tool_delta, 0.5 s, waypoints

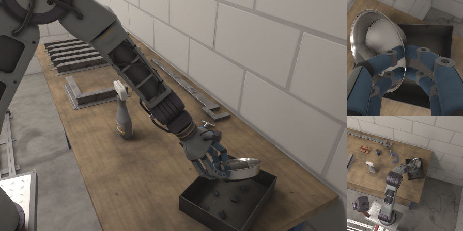R 135 579 597, 62 77 -14, -46 21 -87, 0, tips 18 -6 146, 18 6 146, -18 6 146, -18 -7 146. Base. Camera 1623, 0 55 84, 100 0 0

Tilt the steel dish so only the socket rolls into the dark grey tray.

R507501508504514469500t502530479i498461472m498465477r498541465 B500500500
